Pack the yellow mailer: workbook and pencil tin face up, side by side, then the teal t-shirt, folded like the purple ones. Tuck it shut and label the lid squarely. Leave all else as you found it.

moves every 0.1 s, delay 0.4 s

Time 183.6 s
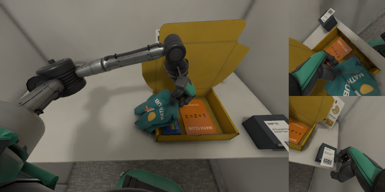C549 R614572262500600499529501596039t515520624i521574625m504574625r487575622l472576610e600522154 L525588311469595502405469505004t517460624i521441625m504442625r488447622l472445609e435551311 E517541

hold
L500500500
L501500500
L504500500
L507500500
L510499500500499500500
L512499500
L513500501500499499500
L513500501
L513500500
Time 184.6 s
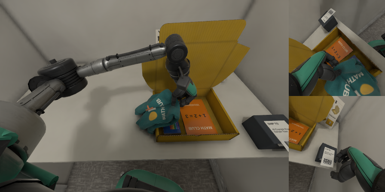C549 R614572262500600499529501596039t515520624i521574625m504574625r487575622l472576610e600522154 L528588311469595501405469505004t517460624i521441625m504442625r488447622l472445609e438551311 E517541

L513500500500499499500
L513501500
L513501500
L514501500500499499500
L513501501
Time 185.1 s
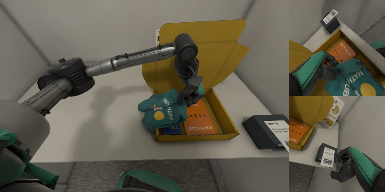C549 R614572262500600499529501596039t515520624i521574625m504574625r487575622l472576610e600522154 L534588312470595501405470504004t517460624i521441625m504442625r488447622l472445609e444551311 E517541

L513501500
L513501500
L513501500500500499500
L512501500
L512502501
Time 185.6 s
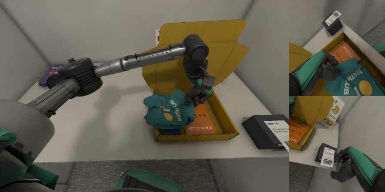C549 R614572262500600499529501596039t515520624i521574625m504574625r487575622l472576610e600522154 L542589312471596500404471502004t517460624i521441625m504442625r488447622l472445609e451551311 E517541

L513503501501500499500
L513503501
L512503500500500499500
L512504500500500498500
L512505500
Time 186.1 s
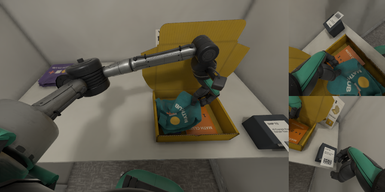C549 R614572262500600499529501596039t515520624i521574625m504574625r487575622l472576610e600522154 L548590312471596500404471502004t517460624i521441625m504442625r488447622l472445609e457551310 E517541

L511505500
L511505500500500499500
L510506500
L509506500500500499500e507499498
L509508500e506499498
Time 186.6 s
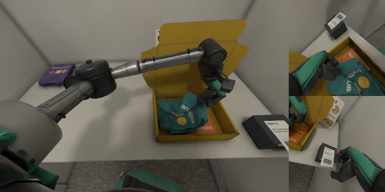C549 R614572262500600499529501596039t515520624i521574625m504574625r487575622l472576610e600522154 L555593312473596500404473502004t517460624i521441625m504442625r488447622l472445609e462552308 E517541

L508508500500500499500
L507509499500500499500
L505508500
L504506500500500499500
L502503500
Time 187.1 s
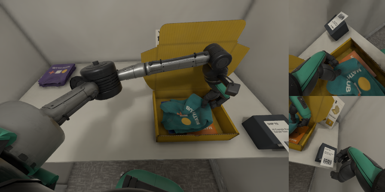C549 R614572262500600499529501596039t515520624i521574625m504574625r487575622l472576610e600522155 L560596312474597500403474502004t517460624i521441625m504442625r488447622l472445609e467552307 E517541

L501501500
hold
hold
hold
L500501500
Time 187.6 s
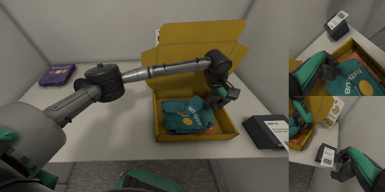C549 R614572262500600499529501596039t515520624i521574625m504574625r487575622l472576610e600522155 L562600312475597500403475502004t517460624i521441625m504442625r488447622l472445609e468554306 E517541

L500502500500500499500
L501503500500500498500
L502504500500500498500
L502505500500500498500
L502505500500500498500
L501504501500500498500
L501503501500500498500
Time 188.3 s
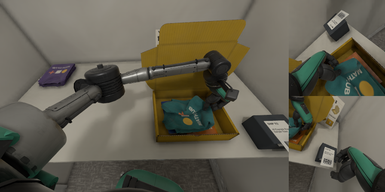C549 R614572262500600499529501596039t515520624i521574625m504574625r487575622l472576610e600522154 L563601312477597500403477502004t517460624i521441625m504442625r488447622l472445609e467555306 E517541

hold
hold
hold
hold
Lt500491497i500508498
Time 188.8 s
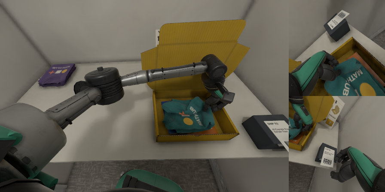C549 R614572262500600499529501596039t515520624i521574625m504574625r487575622l472576610e600522155 L564603313480598500402480502004t517460624i521441625m504442625r488447622l472445609e467556306 E517541

L499500500m500503499
L498499500t499493497i499507498
Lt499498499i499504499m499500500r500496500l500496500
L498499500t498506500i500498499m500496500r500491500l500492500
L498499500t499510501i500494500m500493501r500489500l500489500
L498498499t499508501i500496500m500495500r500493500l500493500
L498498499t499511500i500492500m500492500r500491500l500491500
L498499500t500504500i500497500m500497500r500496500l501496500
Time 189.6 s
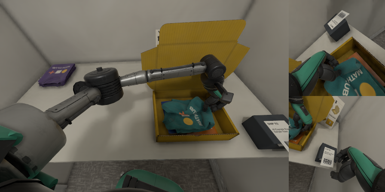C549 R614572262500600499529501596039t515520624i521574625m504574625r487575622l472576610e600522155 L563603313480598500402480502007t516463624i521441626m504441625r488444621l472442609e466556306 E517541

L498499500t500507500i500493500m500493500r500492500l501492500
L498499500t500502500i500498500m500498500r500497500l500497500
Lt500505500i500495500m500494500r500494500l500494500
Lr500497500
Li500497500m500497500
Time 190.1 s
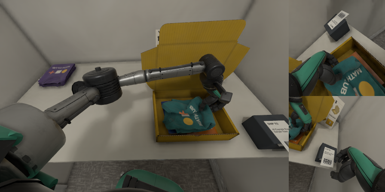C549 R614572262500600499529501596039t515520624i521574625m504574625r487575622l472576610e600522155 L562602313480598500402480502029t515475624i521431626m504431625r488430622l473429609e465556306 E517541

hold
hold
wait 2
L502497500500500499500t500501500
L504494500i500499500m500499500r500499500l500499500
L506491500500500498500
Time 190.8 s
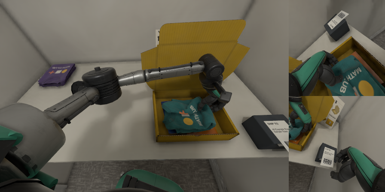C549 R614572262500600499529501596039t515520624i521574625m504574625r487575622l472576610e600522155 L562602313480598500402480502037t515479624i521427625m504427625r488426622l473424609e465556306 E517541

L507489500500500497500t500501500
L504487500500500497500
L501485500500500497500
L499485499500500497500
L498485498500499496500
L497485498500497496500
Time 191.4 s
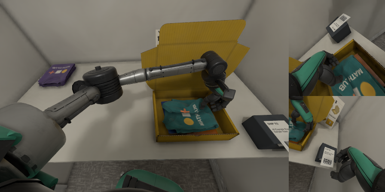C549 R614572262500600499529501596039t515520624i521574625m504574625r487575622l472576610e600522155 L565598313484599500401484502039t515480624i521426626m504426626r488426622l472424609e466555307 E517541

L496486498500495496500
L494486497500494495500
L493487496500493495500
L493489496500494496500e486498504
L493491496500495496500e487497503
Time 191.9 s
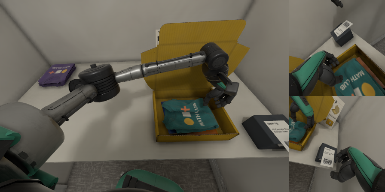C549 R614572262500600499529501596039t515520624i521574625m504574625r487575622l472576610e600522155 L564590312491600500400491498039t515480624i521426626m504426626r488426622l472424609e462554308 E517541

L494494497500496497500e490499502
L496495497500497498500
hold
hold
hold
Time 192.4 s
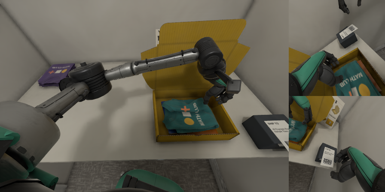C549 R614572262500600499529501596039t515520624i521574625m504574625r487575622l472576610e600522154 L561584310499600499401499488039t515480624i521426626m504426626r488426622l472424609e454554310 E517541

L498500499501497500500
L496499498501493499500t500499500i500501500m500501500r500501500l500501500
L494499497501488498500
L493500497501485498500
L493501497501484498500i500501500m500501500
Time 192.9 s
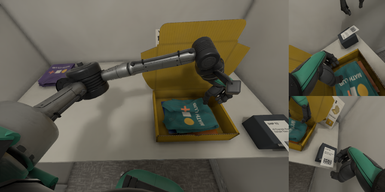C549 R614572262500600499529501596039t515520624i521574625m504574625r487575622l472576610e600522154 L560584309500600500401500485039t515480624i521426626m504426626r488426622l472424609e453554310 E517541

L493501497502484498500r500501500l500501500
L492501497502484498500t501495499i500503499m500502499
L492501496502484498500t500498500i500501500m500502500r500502500l500501500
L493501496501484498500t500497500i500502500m500501500l500501500
L493501496501484498500t500500501m500501500l500502500
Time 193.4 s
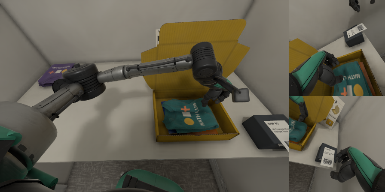C549 R614572262500600499529501596039t515520624i521574625m504574625r487575622l472576610e600522154 L557584308504600502407504463037t515479624i521427625m504427625r488426622l472424609e450555310 E517541

L493502497502484498500t500497500
L493502497502484499500t500501500r500501500
L493502496501484499500t500500499m500501500l500501500
L493503497502484498500t500501500i500501500m500502500r500502500l500501500e506501499
L493503497502484498500t500495500i500502500m500501500r500501500
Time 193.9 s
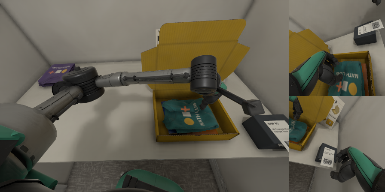C549 R614572262500600499529501596039t515520624i521574625m504574625r487575622l472576610e600522154 L553585307507600506423509437032t515476624i521430625m504429625r488428622l472426609e450558309 E517541

L493503497502485498500t500499500i500501500m500501500r500501500l500501500
L493506497503485499500t500498500i500502500m500501500
L493509497505484499500t500501500i500499500m500499500r500501500l500501500
L493512496505484499500i500501500m500501500
L493515496505485499500i500499500m500499500r500501500l500501500
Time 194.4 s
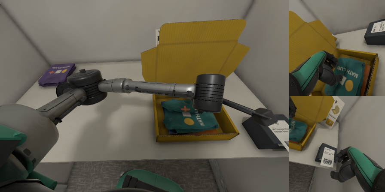C549 R614572262500600499529501596039t515520624i521574625m504574625r487575622l472576610e600522154 L549586305508599511445514417028t515474624i521431625m504430625r488430621l472428609e453560308 E517541

L494518497505485499500t500496500i500503500m500501500
L494520497505485499500t500499500i500501500m500502500r500501500l500501500
L494520498504486499500t500497500i500502500m500501500e511509493
L495518498504488499500t500502500i500499500m500501500e510505495
L497513498503491500500e510495500
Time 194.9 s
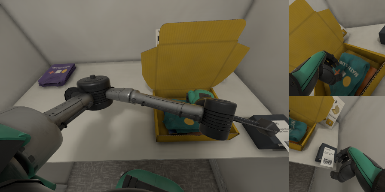C549 R614572262500600499529501596039t515520624i521574625m504574625r487575622l472576610e600522154 L545593304506597522474523406028t515474624i521432625m504431625r488431621l472429609e458565305 E517541

L498508498502494500500t500502500e510485504
L498504500501496500500e505486505
hold
hold
hold
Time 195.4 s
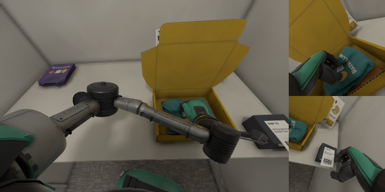C549 R614572262500600499529501596039t515520624i521574625m504574625r487575622l472576610e600522154 L543601303503596529492529405026t515474624i521432625m504432625r488432621l472430609e464565303 E517541

L500500500
L500501500
L500503500
L500505500
L500505500
L500505500
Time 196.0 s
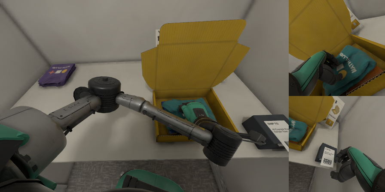C549 R614572262500600499529501596039t515520624i521574625m504574625r487575622l472576610e600522155 L543602303502596529495529404027t515474624i521432625m504432625r488432621l472430609e464563304 E517541

L500505500
L499505499
L499504499
L500503500
hold
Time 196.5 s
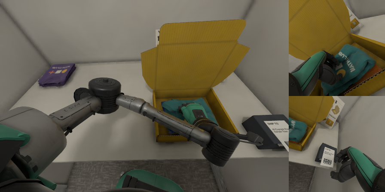C549 R614572262500600499529501596039t515520624i521574625m504574625r487575622l472576610e600522155 L543605303502596529495529404027t515474624i521432625m504432625r488432621l472430609e464564303 E517541

hold
L500500500
hold
hold
L500501500502500500500t500501500m500499500r500499500
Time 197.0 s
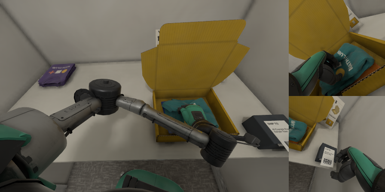C549 R614572262500600499529501596039t515520624i521574625m504574625r487575622l472576610e600522155 L543607303502596529495529404027t515474624i521432625m504432625r488432621l472430609e464565303 E517541

L500502500503500500500t500504500i500497500m500497500r500497500l500497500
L500501501501500500500
L500501503498500500500t500505501i500497500m500497500r500497500
L500501504496500500500t500507501i500497500m500497500r500497500l501497500
L500500504496500500500t500507501m500497500r500497500
L500500504496500500500t501509500i500496500m500496500r500496500l500496500
L499501504497500500500t501507500i500498500m500498500r500498500l500498500
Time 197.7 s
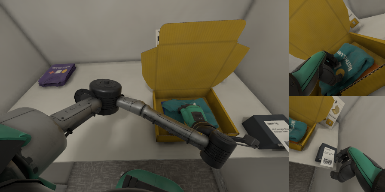C549 R614572262500600499529501596039t515520624i521574625m504574625r487575622l472576610e600522155 L543607304502596529495529405033t515477624i521429625m504429625r488429621l472427609e464565303 E517541

L500501504497500500500t501509500i500496500m500496500r500496500l500495500
L500500503497500500500l500497500
L500501503t501510500i500495500m500495500r500495500l500495500
L500501503498500500500i500497500m500498500r500497500l500498500
L500500503498500500500t500510499i500495500m500495500r500495500l500495500
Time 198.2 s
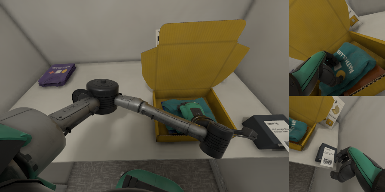C549 R614572262500600499529501596039t515520624i521574625m504574625r487575622l472576610e600522155 L543607306502597523495523403043t515483624i521425625m504425625r488424622l473422610e462565304 E517541

L500500503498500500500i500497500m500497500r500497500l500497500
L500501503t500510499i500495500m500495500r500495500l500496500
L500501503499500500500t500508500i500496500m500496500r500496500l500496500
L500500502499500500500t500508500i500495500m500495500r500495500l501498500
L500500502498500501500t500508500i500495500m500495500r500495500l501498500
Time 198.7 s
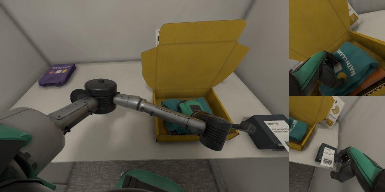C549 R614572262500600499529501596039t515520624i521574625m504574625r487575622l472576610e600522155 L543607307502598519495519402060t515493624i521418625m504418625r488418621l472415610e461565304 E517541

L500501503t500508500i500496500m500496500r500496500l500496499
L500501503499500500500t499507500i500496500m500496500r500496500l499495498
L500500503t499506499i500496500m500496500r500496500l500495498
L500500503499500500500t499506499i500495500m500495500r500496500l500496498
L500501503t499506499i500496500m500496500r500496500l500494498
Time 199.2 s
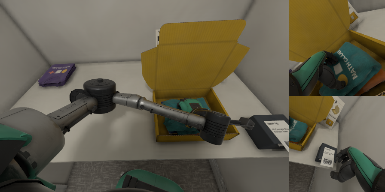C549 R614572262500600499529501596039t515520624i521574625m504574625r487575622l472576610e600522155 L543607309501599516494516401073t516500624i521412625m504412625r487411622l473411609e460565304 E517541

L500501503i500496500m500496500r500496500l499494498
L500500503499500500500t500505500i500496500m500496500r500496500l499494498e499496502
Li500496500m500496500r500497500l499496498
L500500502t500505499i500496500m500496500r500496500l500497499
L500500503t499504499i500496500m500496500r500496500l500496498
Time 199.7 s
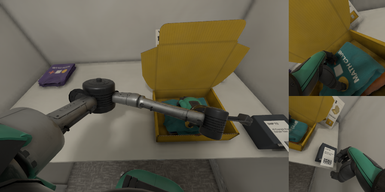C549 R614572262500600499529501596039t515520624i521574625m504574625r487575622l472576610e600522155 L543607310501599514494514401086t515506624i521405626m504405625r487404622l473404607e460565304 E517541

L500500503499500500500t499505499i500497500m500496500r500496500l500495498
L500500503i500497500m500496500r500497500l500497498
L500500503t500504498i500497499m500496500r500496500l500497499
L500500503500500500500t500503499
L499500503499500500500t500504498i500496499m500496500r500496500l499495497
